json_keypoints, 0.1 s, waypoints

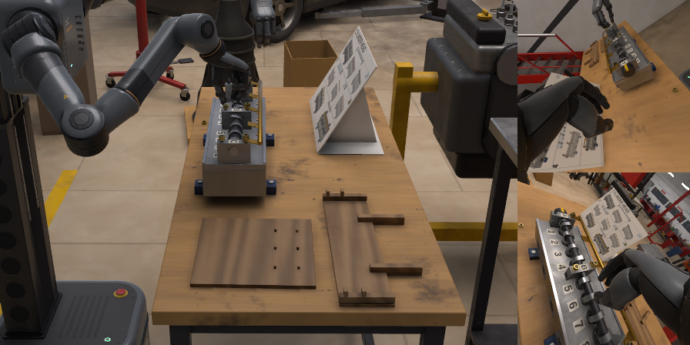R 536 -137 232, 0 -1 -100, 78 63 -1, 21, tips 17 28 123, 25 66 124, 6 66 124, -13 40 66. L 614 343 238, 2 0 -100, -27 96 0, 20, tips 17 -29 123, 25 -65 125, 6 -65 124, -13 -40 67. Base. Camera 608 -1830 865, 0 89 -45, 100 0 0
{"right": {"points": [536.0, -136.4, 352.2, 519.8, -150.1, 232.4, 551.7, -124.1, 232.1], "thumb": [17.1, 28.0, 123.4], "index": [25.2, 65.6, 124.1], "middle": [5.6, 65.7, 124.0], "ring": [-13.1, 40.5, 66.4]}, "left": {"points": [612.7, 342.6, 357.7, 609.2, 362.0, 237.6, 619.8, 323.3, 237.8], "thumb": [17.0, -28.6, 123.2], "index": [25.2, -65.4, 124.8], "middle": [5.6, -65.0, 124.4], "ring": [-13.1, -40.2, 66.6]}, "base": [0.0, 0.0, 0.000]}

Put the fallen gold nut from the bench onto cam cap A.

{"right": {"points": [539.9, -138.6, 349.2, 523.2, -152.0, 229.3, 555.3, -126.1, 229.1], "thumb": [16.8, 28.3, 123.4], "index": [25.1, 65.3, 124.3], "middle": [5.6, 65.6, 124.0], "ring": [-13.3, 40.4, 66.6]}, "left": {"points": [619.0, 340.6, 354.8, 614.6, 360.5, 234.8, 625.3, 321.5, 234.8], "thumb": [17.1, -28.8, 123.3], "index": [25.1, -64.7, 124.2], "middle": [5.6, -64.4, 124.0], "ring": [-13.3, -40.1, 66.0]}, "base": [1.5, 0.0, -0.008]}
